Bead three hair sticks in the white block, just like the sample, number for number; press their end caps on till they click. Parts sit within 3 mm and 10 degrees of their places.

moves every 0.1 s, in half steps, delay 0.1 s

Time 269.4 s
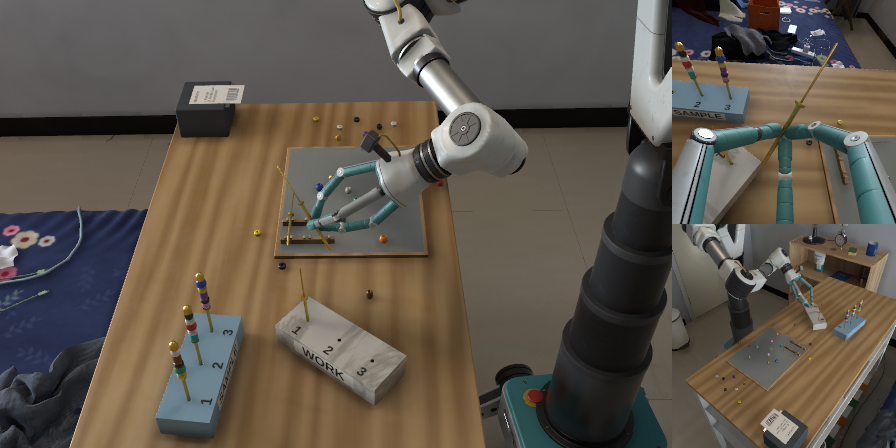C541 R488685461419558511532529590002t500491699i504505699m494505699e523633539

R516484446518472522500
R516484438518470524500
R516488434520468524500
R516492436520468524500
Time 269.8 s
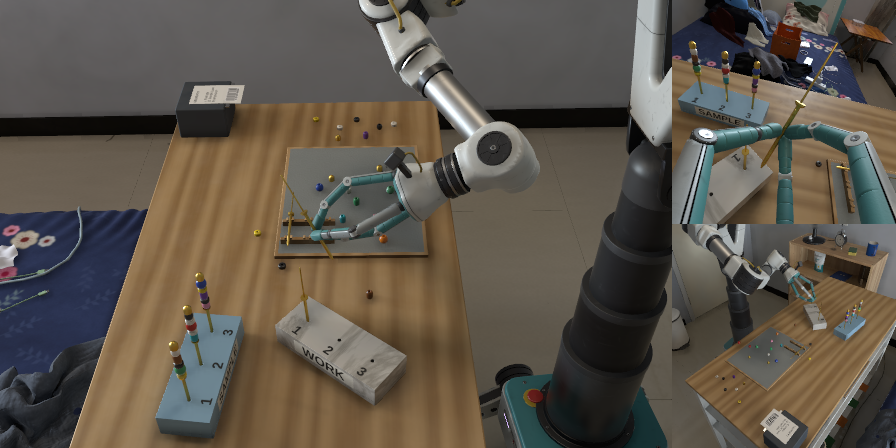C541 R490682450411545501512521597002t500491699i504505699m494505699e521630531

R516500440520468524500
R514504446520466524500
R512510452518468524500e498498476
R510514462518470522500e506514490
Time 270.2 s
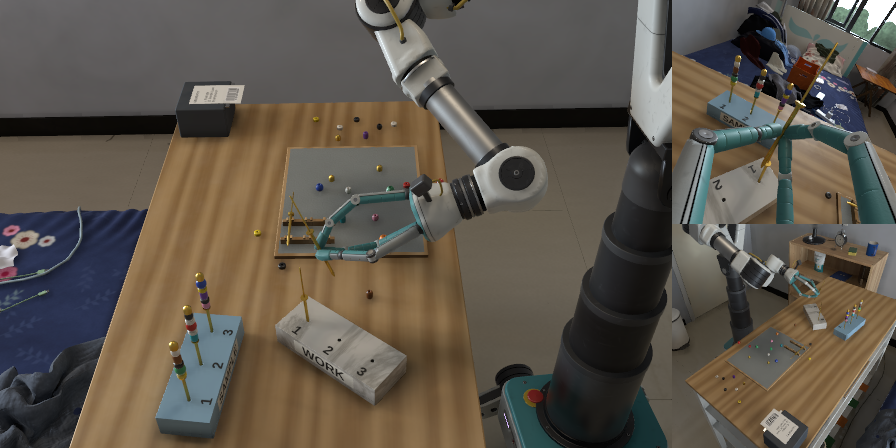C541 R491682440406532488491509599002t500491699i504505699m494505699e519628523

R510516470514476518500e510524502
R508520478512480514500e512526504
R506538478e518540502
R506562476e530564502
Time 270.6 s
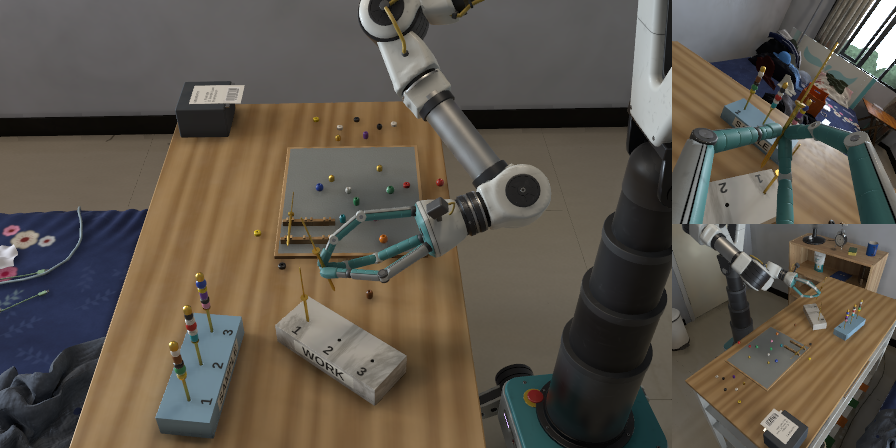C541 R492685435405525479478500598002t500491699i504505699m494505699e521633523

R506586480500498502500e542584504
R504598488e552594514
R502588498e546574514
R502570500
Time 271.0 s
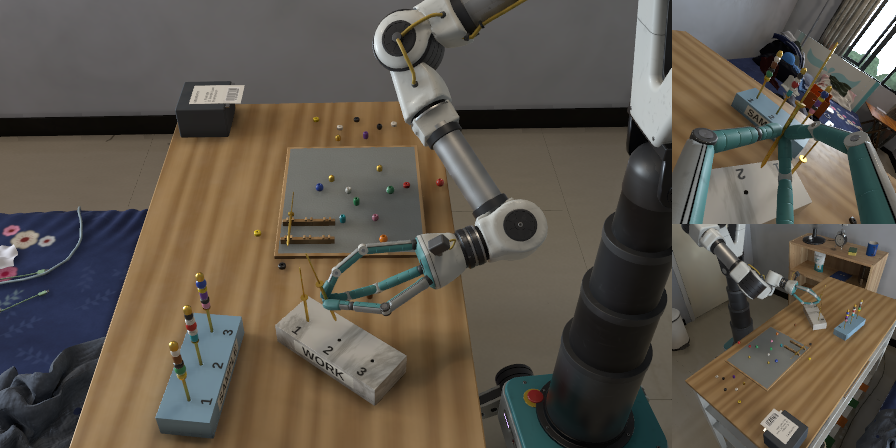C541 R493701432405524479478500598002t500491699i504505699m494505699e529648523

R502540500
hold
hold
hold
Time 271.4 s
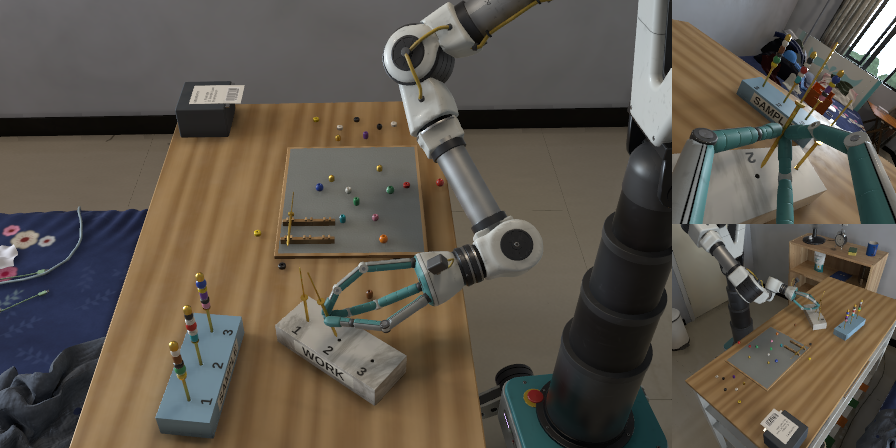C541 R493706432405524478477500597002t500491699i504505699m494505699e531650523

hold
R506502500
R510506500
R512510502e510514504
R512510500e512518508
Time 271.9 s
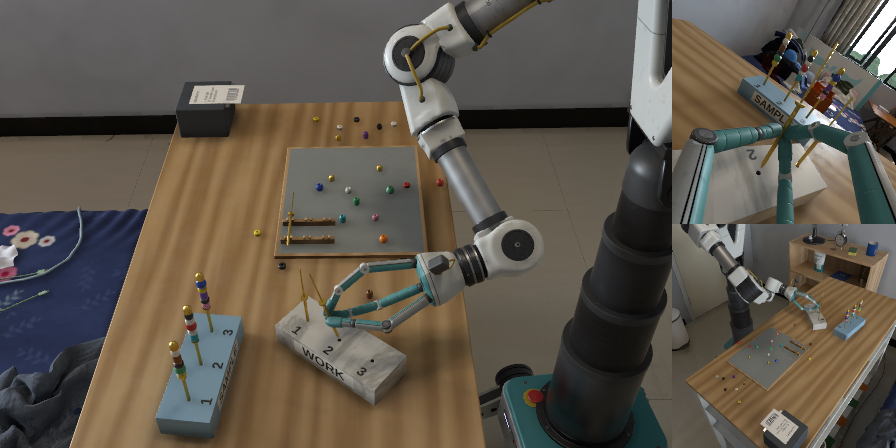C541 R494707433405524478477500597002t500491699i504505699m494505699e532651523

R508506500e510516508
hold
hold
hold
